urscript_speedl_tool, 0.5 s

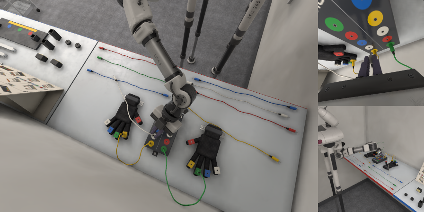R -61 601 62, -49 74 -45, 69 2 -72, 10. Base. Camera 1534, -7 95 29, 100 7 0

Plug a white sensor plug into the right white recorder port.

speedl(in_tool([0.017, -0.002, 0.018, 0.00, -0.04, 0.00]), a=5)
rq_move(255)
set_base([0.000, 0.000, 0.000])
